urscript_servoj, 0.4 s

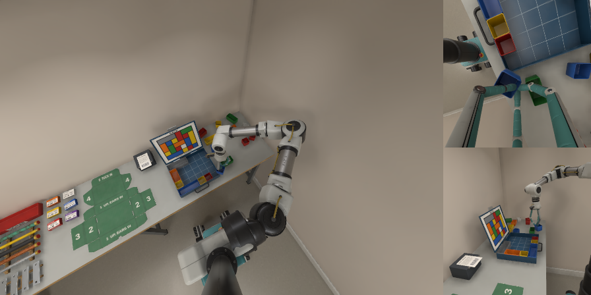R joints 100 54 -118 110 -90 71 -80, 422 -218 966, -4 -2 -100, 70 -71 -1, 0, tips 0 -7 199, 4 3 199, -4 3 199. Torso joints 468. Base. Head -25 60. Camera 37 -39 1976, 45 -21 -87, -43 -90 0
servoj([1.7488, 0.9468, -2.0679, 1.9242, -1.5794, 1.2427, -1.4027])
rq_move(255)
set_thumb([0.000, -0.007, 0.199])
set_index([0.004, 0.003, 0.199])
set_middle([-0.004, 0.003, 0.199])
set_torso([0.468])
set_base([0.000, 0.000, 0.0000])
set_head([-0.4414, 1.0528])

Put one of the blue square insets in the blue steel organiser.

servoj([1.7351, 0.7554, -2.0527, 1.8441, -1.5602, 1.2749, -2.0033])
rq_move(234)
set_thumb([0.000, 0.008, 0.192])
set_index([-0.015, -0.009, 0.189])
set_middle([0.014, -0.008, 0.189])
set_base([0.000, 0.000, 0.0002])
